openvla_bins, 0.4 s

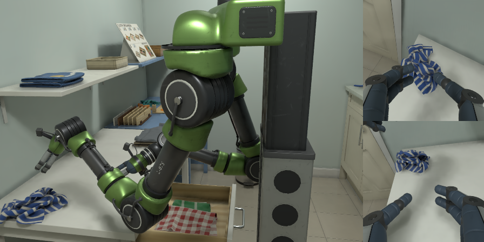R -252 208 1183, -81 48 33, 22 -28 94, 40, tips 0 -29 146, 12 28 147, -12 28 147. L -489 150 1126, -63 69 35, -5 -49 87, 34, tips 0 26 146, 12 -25 147, -12 -24 147. Base. Camera 1451, -3 -96 -28

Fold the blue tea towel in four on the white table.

130 127 128 128 128 128 82 128 128 128 128 128 128 128 128 128 130 127 128 128 128 128 68 128 128 128 128 128 128 128 128 128 135 131 128
